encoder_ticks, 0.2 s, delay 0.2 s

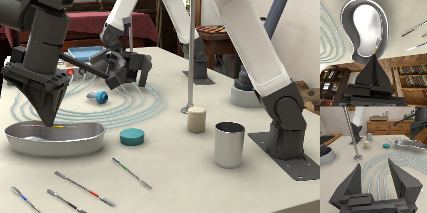R joints 6 26 126 51 10 56, 297 -100 101, -17 97 -16, 96 20 18, 75. L joints 11 30 80 50 89 -6, 499 219 67, 34 -8 -94, 29 96 3, 2. Camera 401 846 303, -17 -93 -33, -98 18 0
2116,2345,3478,2627,2165,2689,75,2171,2385,2953,2619,3066,1977,2

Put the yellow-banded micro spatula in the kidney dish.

2116,2345,3478,2627,2165,2689,75,2171,2387,2965,2591,3069,1991,0
